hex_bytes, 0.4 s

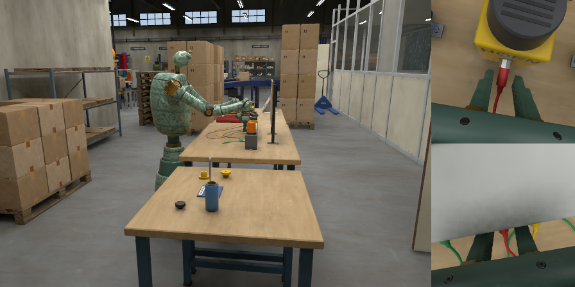R 218 489 2433, -5 100 1, -14 0 -99, 28. L 251 489 2701, 45 89 -6, -14 0 -99, 28. Base. Camera 1406, 0 23 97, 100 1 0

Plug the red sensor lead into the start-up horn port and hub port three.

800800800800800800BE67FA8037FA800800800BE9800800800
